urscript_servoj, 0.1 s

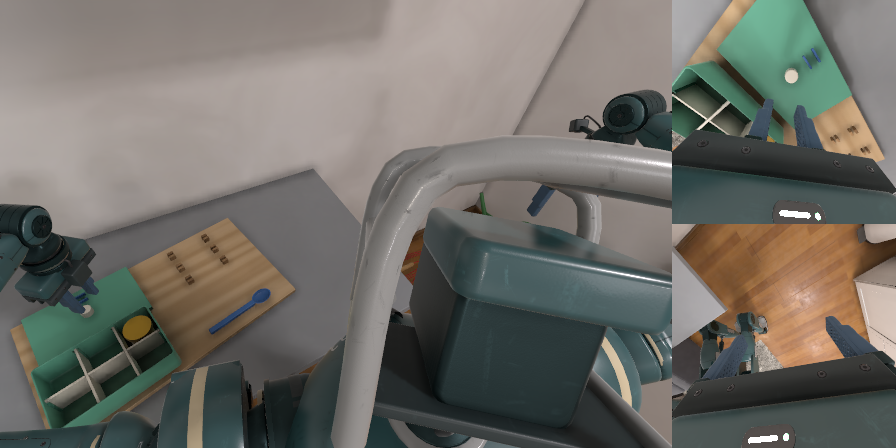R joints 13 120 0 104 122 -95 12, 330 -453 276, 0 0 -100, 0 -100 0, 110. L joints 96 84 -93 98 92 -93 81, 397 482 103, -1 -1 -100, 93 -38 0, 31. Torso joints 255. Base. Camera -34 143 725, 64 -22 -74, -24 -97 9
servoj([0.2234, 2.0951, -0.0076, 1.8115, 2.1268, -1.6632, 0.2049]) # right
rq_move(0) # right
servoj([1.6802, 1.4647, -1.6256, 1.7033, 1.5974, -1.6289, 1.4204]) # left
rq_move(184) # left
set_torso([0.255])
set_base([0.000, 0.000, 0.0000])

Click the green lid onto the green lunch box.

servoj([0.2214, 2.1020, -0.0067, 1.8080, 2.1328, -1.6627, 0.2014]) # right
servoj([1.8401, 1.4328, -1.8196, 1.6188, 1.6100, -1.5954, 1.6422]) # left
set_torso([0.254])
